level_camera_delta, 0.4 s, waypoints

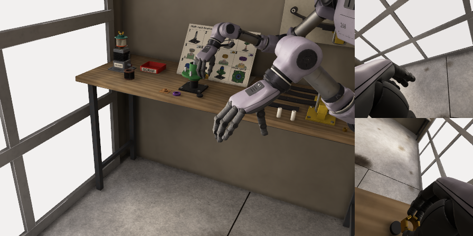R 159 533 1561, 0 100 0, -72 0 -69, 24, tips 14 27 124, 22 66 125, 5 66 125, -12 41 58, -27 38 53. L 171 390 726, 0 100 0, 99 0 11, 96, tips 15 12 123, 26 -105 124, 5 -106 125, -16 -106 122, -40 -102 103. Base. Camera 644, 2 44 90, 100 -4 0

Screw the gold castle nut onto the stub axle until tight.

R468435563500513500485t503528490i499485495m500486495r500500499l500501499 L500500500 B500500500
